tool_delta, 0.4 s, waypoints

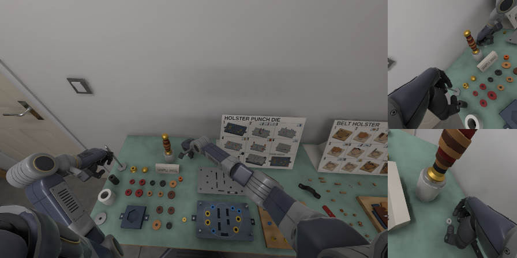R -38 753 474, 0 100 -1, -57 0 82, 14, tips 17 26 106, 18 68 108, 6 43 74, -10 40 66, -22 39 60. L -350 539 269, 1 100 0, -24 0 -97, 11, tips 17 -29 106, 17 -65 108, 6 -44 74, -10 -40 66, -22 -39 59. Base. Head 3 48. Camera 768, 0 74 67, 100 0 0

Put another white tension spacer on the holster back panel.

R499501519500500500501t500499500i500499500m500500500r500500500l501500500 L500500500500500500501i500500500m500500500r500499499l501500500 B500500500 E501500
